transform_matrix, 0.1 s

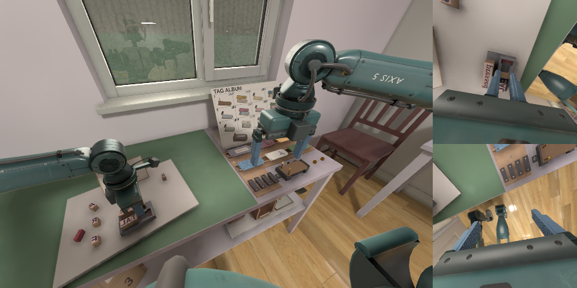R 346 -231 252, 0 0 -100, 0 -100 0, 110. L 403 153 74, 0 0 -100, -93 -36 0, 19. Base. Camera 114 -20 492, 78 -19 -59, -23 -97 0
right matrix: 1.000 0.000 0.000 0.346 0.000 -1.000 0.001 -0.231 0.000 -0.001 -1.000 0.252; gripper: 0.110
left matrix: 0.356 -0.935 0.001 0.403 -0.935 -0.356 0.002 0.153 -0.001 -0.002 -1.000 0.074; gripper: 0.019
base: 0.000 0.000 0.000

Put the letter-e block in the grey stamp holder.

right matrix: 1.000 0.000 0.000 0.346 0.000 -1.000 0.001 -0.231 0.000 -0.001 -1.000 0.251
left matrix: 0.356 -0.934 0.001 0.402 -0.934 -0.356 0.002 0.153 -0.001 -0.002 -1.000 0.071; gripper: 0.000
